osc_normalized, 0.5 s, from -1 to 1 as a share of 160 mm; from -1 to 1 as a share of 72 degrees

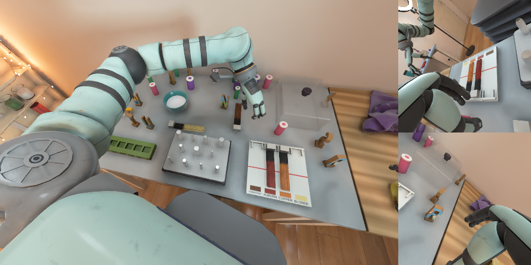R 391 -316 957, 0 0 -100, 100 0 0, 81, tips 13 -10 103, 18 89 104, 3 90 105. L 476 56 940, 11 -9 -99, 52 86 -2, 33, tips 13 -17 104, 18 -62 105, 4 -62 105. Base. Head 28 52. Camera 127 35 1343, 43 29 -86, 47 -88 -7

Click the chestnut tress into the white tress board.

[0.000, 0.000, 0.000, 0.000, 0.000, 0.000, -1.00, 0.000, 0.000, 0.000, 0.000, 0.000, 0.000, 0.000, 0.000, 0.000, 0.045, 0.171, -0.164, -0.011, -0.018, -0.436, 0.18, 0.000, 0.000, 0.000, 0.000, 0.000, 0.000, 0.000, 0.000, 0.000, 0.000, 0.000, 0.000, 0.000, 0.000]
